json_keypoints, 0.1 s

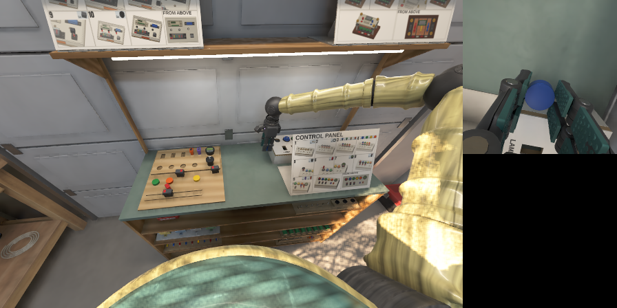R 732 -316 959, 0 1 -100, 99 -13 0, 33. Base. Head -10 44. Camera 131 -15 1518, 71 -12 -69, -17 -98 0
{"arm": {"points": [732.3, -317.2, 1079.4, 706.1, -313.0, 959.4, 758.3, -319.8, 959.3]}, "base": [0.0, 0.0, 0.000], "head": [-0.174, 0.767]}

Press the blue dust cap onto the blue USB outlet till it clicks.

{"arm": {"points": [755.9, -364.7, 1084.9, 734.5, -361.4, 964.9, 777.0, -366.2, 964.8]}, "base": [-0.1, 0.0, 0.000]}
